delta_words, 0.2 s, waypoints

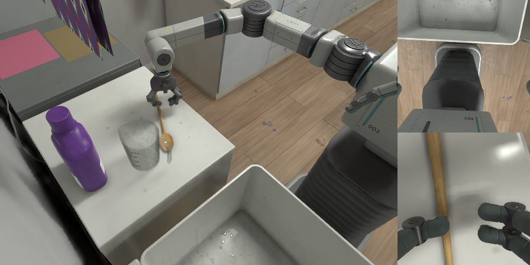R -102 770 749, 1 100 0, 97 -1 26, 25, tips 0 -22 129, 12 21 131, -12 20 130. L 361 368 309, 0 100 0, -65 0 76, 126, tips 0 75 145, 12 -74 147, -12 -74 147. Camera 805, 3 78 62, 100 -4 0

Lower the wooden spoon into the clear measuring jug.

R left 24 down 15 tipaway 0 open 1t500500500i500500499m500500500 L left 1
